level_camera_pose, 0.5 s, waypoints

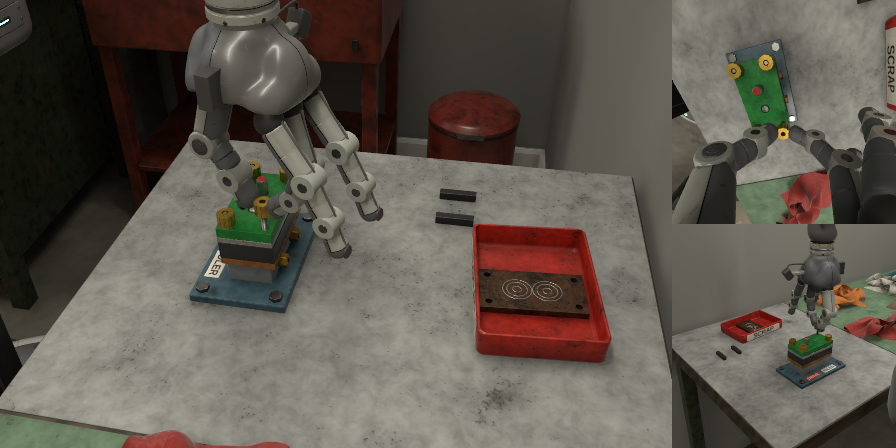R -80 391 567, 0 100 0, 88 0 -47, 11, tips 0 -19 175, 30 99 175, 0 15 177, -30 97 176. Base. Camera 512, -2 60 80, 100 3 0
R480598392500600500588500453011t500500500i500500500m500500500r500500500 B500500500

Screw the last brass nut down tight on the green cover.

R480601392500600500588500453000t500509497m500485494
